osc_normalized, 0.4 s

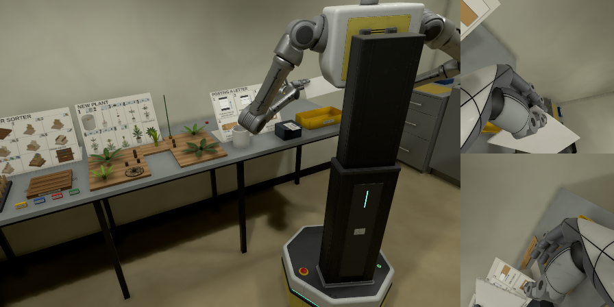R 543 -191 1034, -2 100 2, 92 2 -39, 39, tips 14 23 134, 25 78 136, 6 78 135, -11 79 131. L 511 72 1072, 18 -97 13, -94 -13 32, 0, tips 18 -45 133, 25 -59 134, 7 -58 134, -11 -70 130. Base. Camera -1135 553 1530, 88 -2 -47, -5 -100 -5

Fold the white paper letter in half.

[0.000, -0.004, -0.001, 0.000, 0.000, 0.000, 0.24, 0.000, 0.000, 0.000, 0.000, 0.000, 0.000, 0.000, 0.000, 0.000, 0.000, 0.000, 0.000, 0.000, -0.005, 0.000, 0.000, 0.000, 0.000, 1.00, 0.000, 0.000, 0.000, 0.000, 0.000, 0.000, 0.000, 0.000, 0.000, 0.000, 0.000, 0.000, 0.000, 0.014, 0.012]
